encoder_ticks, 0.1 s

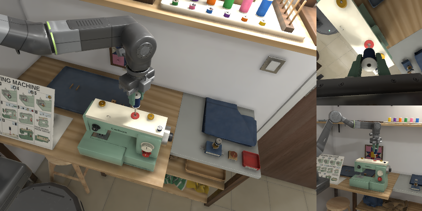R joints 48 39 54 0 86 72, 410 -482 374, 0 0 -100, 87 -50 0, 29. Torso joints 525. Base. Camera -25 -602 892, 64 6 -77, 23 -96 12
2591,2493,2668,2049,3028,2871,29,525,0,0,2048

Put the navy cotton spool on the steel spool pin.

2591,2494,2673,2049,3023,2871,26,525,0,0,2048
